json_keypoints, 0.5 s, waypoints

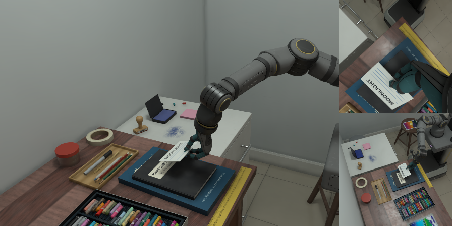R 542 302 843, 83 -1 -56, -56 1 -83, 0, tips 13 37 103, 18 43 105, 4 44 105. Camera 146 1026 1390, 47 -76 -45, -86 -50 -6
{"arm": {"points": [442.1, 303.0, 910.4, 547.2, 301.5, 851.7, 536.1, 301.6, 835.1], "thumb": [13.2, 37.1, 102.6], "index": [17.6, 43.4, 104.9], "middle": [4.0, 43.8, 104.9]}}

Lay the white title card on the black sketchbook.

{"arm": {"points": [443.0, 336.9, 900.0, 547.8, 335.8, 840.8, 536.6, 336.0, 824.3], "thumb": [17.2, 66.1, 84.6], "index": [15.4, 18.5, 88.9], "middle": [4.0, 28.8, 94.9]}}
